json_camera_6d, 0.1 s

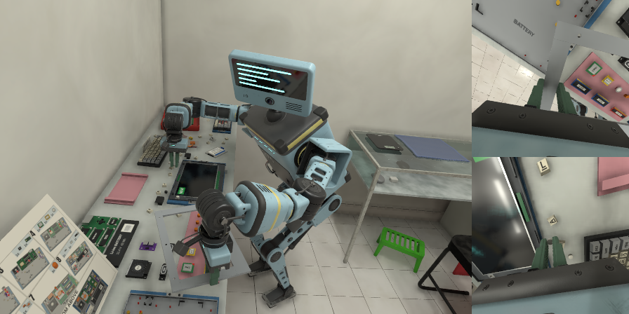R -277 32 1361, -9 87 48, -100 -9 -2, 10. L -61 298 762, -7 88 48, -36 -47 81, 26. Base. Camera 742, 9 -87 -48
{"right": {"position": [-0.277, 0.032, 1.361], "rotation": [-0.030, 0.475, -0.879, -0.995, -0.094, -0.016], "gripper": 0.010}, "left": {"position": [-0.061, 0.298, 0.762], "rotation": [-0.931, 0.110, -0.349, -0.358, -0.469, 0.808], "gripper": 0.026}, "base": [0.000, 0.000, 0.000]}

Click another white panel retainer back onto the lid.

{"right": {"position": [-0.237, 0.021, 1.373], "rotation": [-0.031, 0.476, -0.879, -0.996, -0.092, -0.015], "gripper": 0.000}, "left": {"position": [-0.061, 0.297, 0.762], "rotation": [-0.931, 0.110, -0.349, -0.358, -0.470, 0.807], "gripper": 0.000}, "base": [0.000, 0.000, 0.000]}
